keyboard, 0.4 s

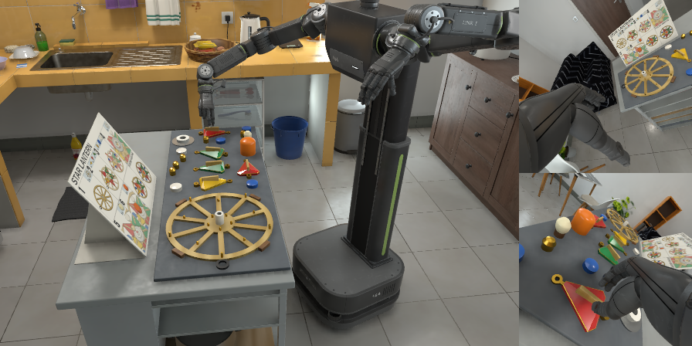R -205 762 1654, 1 100 -7, 12 -7 -99, 26, tips 13 20 105, 20 58 106, 5 59 105, -9 34 56, -18 33 50. L 293 403 1027, 0 100 0, 89 0 46, 81, tips 13 10 103, 18 -89 104, 3 -90 105, -11 -90 102, -24 -88 86. Base. Camera 830, 0 52 85, 100 0 0

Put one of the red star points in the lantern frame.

R> f12 x12 thumb 0 6 0 index 0 -7 0 middle 0 -5 0
